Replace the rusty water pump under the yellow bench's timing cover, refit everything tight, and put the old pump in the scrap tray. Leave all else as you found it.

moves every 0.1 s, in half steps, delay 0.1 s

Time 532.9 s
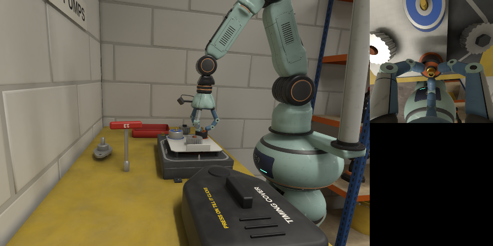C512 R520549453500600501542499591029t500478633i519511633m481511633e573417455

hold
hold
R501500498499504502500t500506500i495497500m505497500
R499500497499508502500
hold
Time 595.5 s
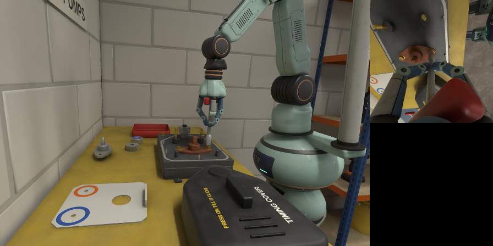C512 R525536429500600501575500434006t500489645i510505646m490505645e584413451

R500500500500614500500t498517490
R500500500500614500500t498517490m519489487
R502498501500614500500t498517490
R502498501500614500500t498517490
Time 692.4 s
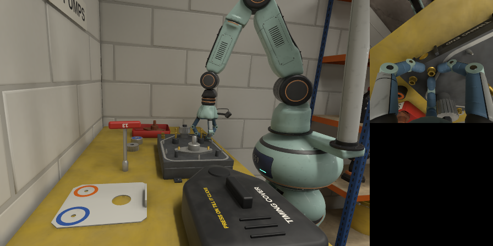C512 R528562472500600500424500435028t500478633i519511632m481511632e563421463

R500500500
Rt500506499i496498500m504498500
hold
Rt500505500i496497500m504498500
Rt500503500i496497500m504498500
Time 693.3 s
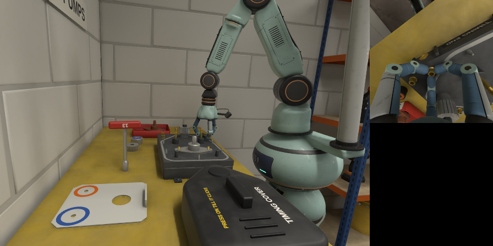C512 R528562472500600500424500435012t500486633i512507633m488507633e563421463

Rt500503497i494496495m506496495
Rt500508493i487493489m513493489
R500498500t500512491i483490485m518490485
R500480500i485492488m516492488
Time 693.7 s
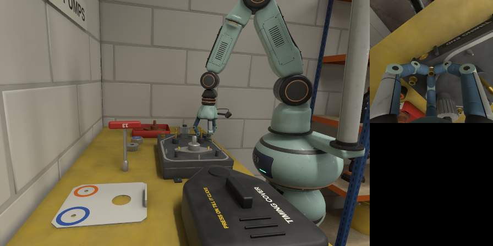C512 R528562472500600500424500435008t500488631i510506631m489506631e564421463

R500456500m515492488
R500428500500502500500
R501406496500504500500
R500400476501504498500
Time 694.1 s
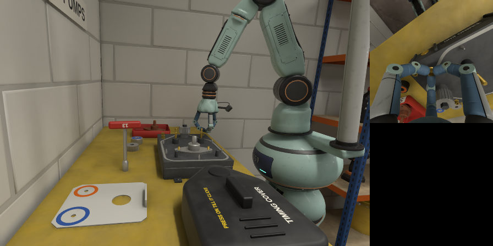C512 R528553472500600500424500435008t500488631i510506631m490506631e573417461

R497410452501504498500
R495444419500504500500
R493478393498504499500
R493498383498504499500
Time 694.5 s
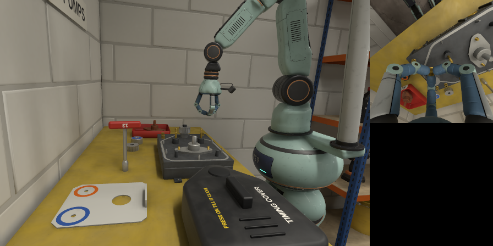C512 R527534459500600501421501438008t500488631i510506631m490506631e590412456

R494506382498504499500
R496522386498506499500
R495544402
R495574436497504501500
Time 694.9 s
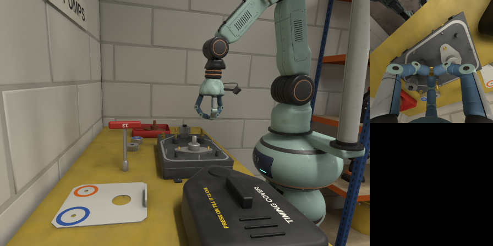C512 R526537435500600502419502441008t500488631i510506631m490506631e582414451

R498596472497504501500
R500584493497504501500
R500558500
R502530501
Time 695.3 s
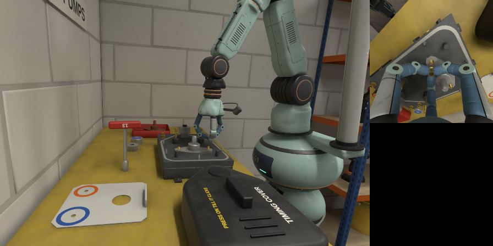C512 R525554429501600501418501443008t500488631i510506631m490506631e568419445

hold
hold
R501504498
R501508498
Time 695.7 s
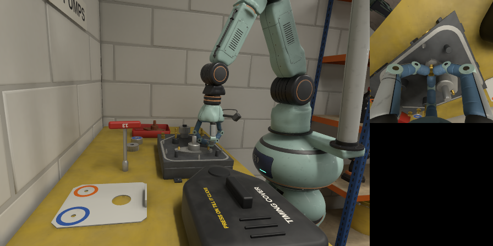C512 R525557429500600501418501443008t500488631i510506631m490506631e567420445

R501508498
R500510500
R500510500
R500512500
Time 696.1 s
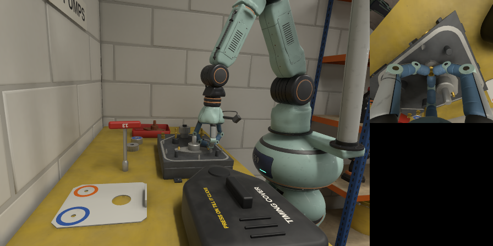C512 R526559429500600501418501443008t500488631i510506631m490506631e565421444

hold
R501502498
hold
hold
R500502500500546500500
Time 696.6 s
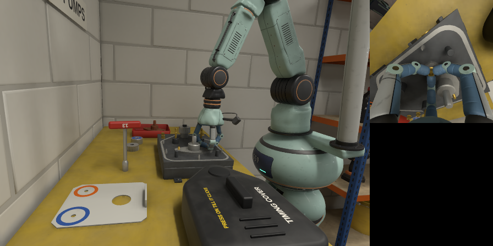C512 R525560429500600500418500443008t500488631i510506631m489506631e565421444

R500502500500594500500
R500500500500610500500
R500500500500602500500
R500500500500564500500
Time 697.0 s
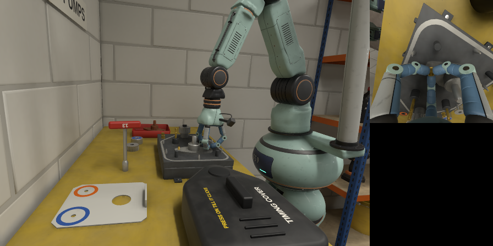C512 R525560429500600501400500504008t500488631i510506631m489506631e565421444

R500500500500524500500
hold
hold
Rt500508495i488493491m512494491
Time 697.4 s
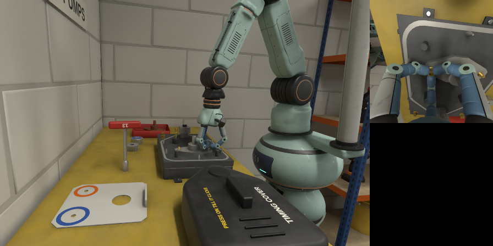C512 R525560429500600501403500524008t500488631i510506631m489506631e565421444

Rt500503498i496497497m504498497
Rt500499500i501500500m499500500
Rt500497500i503502500m497502500
Rt500495500i504503500m496503500
Rt500491501i508505500m492505500
Rt500493501i507504501m494504501
Rm496502501
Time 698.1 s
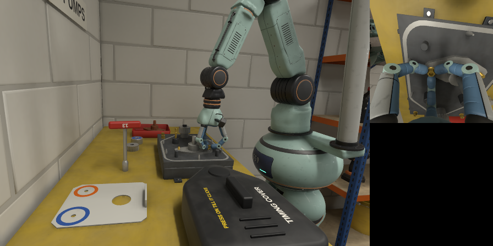C512 R525560429500600501403500523022t500481632i516509631m484510631e565421444

Ri502501501
hold
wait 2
R500484500500502500500
R500462500500506500500
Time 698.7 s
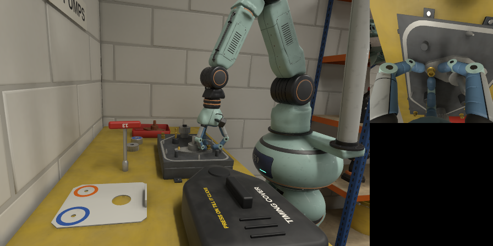C512 R525560429500600501403500523028t500478632i519511633m481511632e565421444

R501436498500516500500
R499416502500526500500
R481408516500536500500
R460416533500544500500
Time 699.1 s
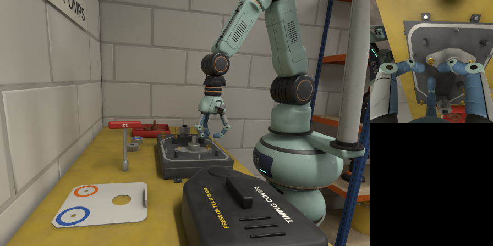C512 R525544429500600501408500538028t500478632i519511633m481511632e579415450

R435448552501544498500
R413480567501542498500
R406500574500540500500
R406502574502538501500
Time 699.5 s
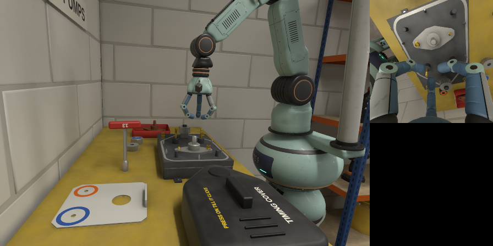C512 R510534441501600500425501566028t500478632i519511633m481511632e573417453

R407502575502538501500
R409506573502538501500
R414524569502542501500
R426550558502546501500
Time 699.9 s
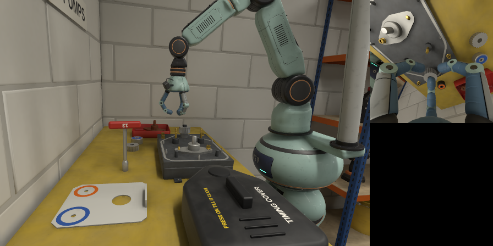C512 R492535455501600500444501583028t500478632i519511633m481511632e562422456

R455578534501544503500
R482596512501538503500
R497584501502528501500
R501560498502518501500
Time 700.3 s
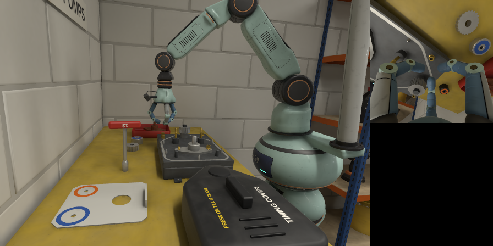C512 R481552464501600500476500597028t500478632i519511633m481511632e545433459

R501528498501508503500
R502510501
hold
hold
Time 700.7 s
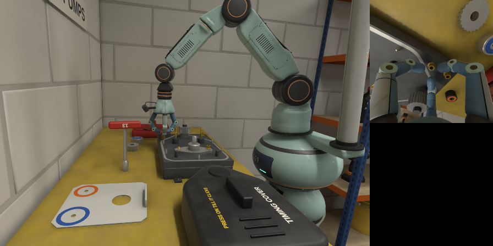C512 R481558464500600500482500598028t500478632i519511633m481511632e544435459

R499510497500494500500
R501518498500488500500
R500522500
R499520502
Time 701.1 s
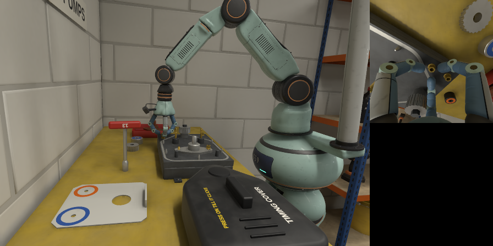C512 R481560464500600500477500597028t500478632i519511633m481511632e542436459

R500512500
R500504500
hold
hold
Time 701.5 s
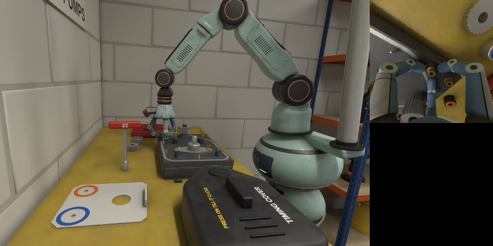C512 R481563464500600500477500597028t500478632i519511633m481511632e541437459

Rt500505500i496497500m504498500
hold
Rt500505500i496498500m504498500
Rt500504500i495498500m504498500
Rt500503500i495498500m504498500
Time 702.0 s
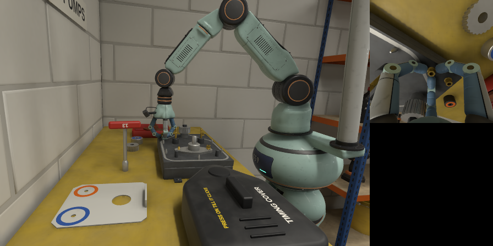C512 R481563464500600500477500597018t500484632i515509633m486509632e541437459

Rt500503500i496497500m504497500
Rt500504500i496497500m504497500
Rt500504500i496497500m504497500
Rt500502498i496498497m504498497
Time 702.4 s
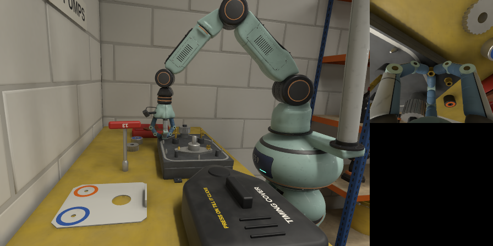C512 R481562464500600500477500597011t500486633i512507634m488507634e541437459

Rt500507494i489494491m510494491
Rt500512490i483490484m516491485
Ri482490484m517490484
R500490500500496500500m517490485
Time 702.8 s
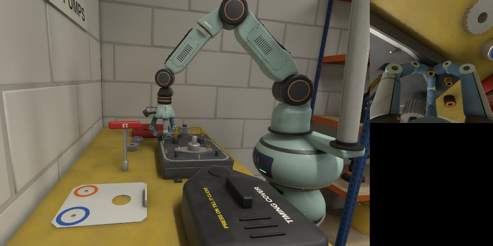C512 R481563464500600500477500597012t500486633i512507633m488507633e541437459

R500470500500494500500
R500440500500488500500
R500414500500478500500
R505400489500470500500
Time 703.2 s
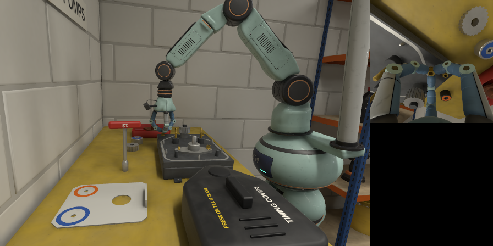C512 R481553464500600500469500595012t500486633i512507633m488507633e545434459

R514402469501464498500
R526424440501462498500
R538464412499464497500
R544490397499466497500
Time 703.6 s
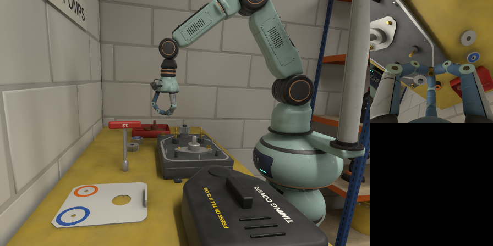C512 R485535454500600501445499584012t500486633i512507633m488507633e557425456

R546498391498466499500
R545512395498466499500
R543530401498464499500
R534558426498462499500
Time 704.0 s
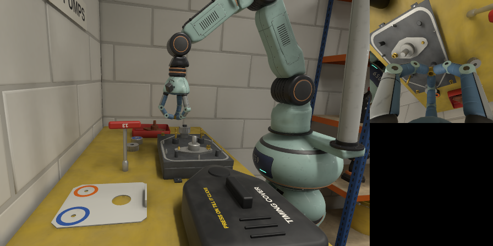C512 R497537429500600501423500563011t500486633i512507633m488507633e563422447

R516586462500464500500
R503592488500472500500
R500572500497482501500
R502542501497488501500
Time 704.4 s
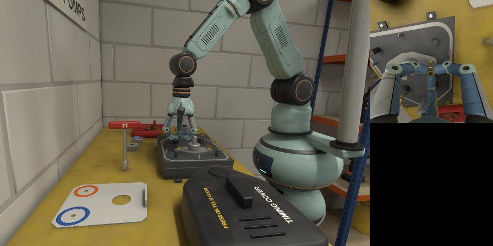C512 R499553424501600501411500546011t500486633i512506633m488507633e556427443

R500516500
hold
hold
hold
R501502503
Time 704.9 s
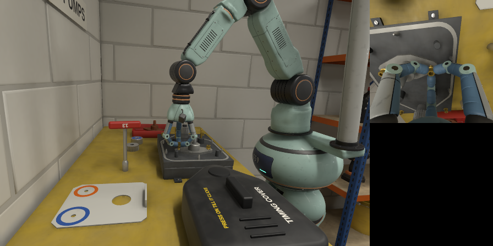C512 R499557424500600500410500543011t500486633i512506633m488507633e553429442

R501506503
R501508503
R500510500
R500510500
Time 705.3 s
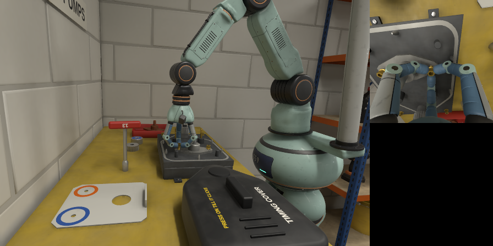C512 R499558424500600500410500543011t500486633i512506633m488507633e552429442

R500510500
hold
hold
hold
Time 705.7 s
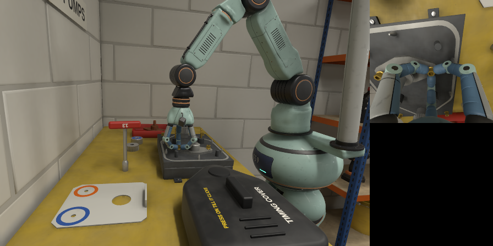C512 R499560424500600500410500543011t500486633i512506633m488507633e551430441

R500500500500546500500
R500500500500594500500
R500500500500610500500
R500500500500602500500
